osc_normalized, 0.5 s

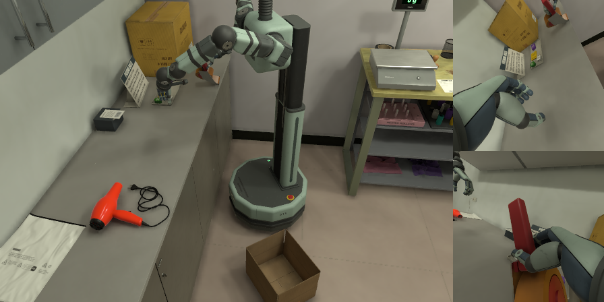R 295 -332 968, 50 56 -66, 85 -15 51, 8, tips 29 29 102, 18 54 105, 4 45 104, -10 42 101. L 569 109 1058, -1 0 -100, -14 99 0, 39, tips 12 -13 104, 18 -65 105, 3 -65 105, -11 -66 102. Base. Camera 653 1513 1895, -19 -74 -64, -96 28 -4

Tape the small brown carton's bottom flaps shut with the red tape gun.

[0.087, -0.063, -0.326, -0.396, 0.393, -0.059, 0.99, 0.000, 0.000, 0.000, 0.000, 0.000, 0.000, 0.000, 0.000, 0.000, 0.000, 0.000, 0.000, -0.001, -0.001, 0.000, 0.000, 0.000, 0.000, 0.01, 0.000, 0.000, 0.000, 0.000, 0.000, 0.000, 0.000, 0.000, 0.000, 0.000, 0.000, 0.000, 0.000, 0.000, 0.000]
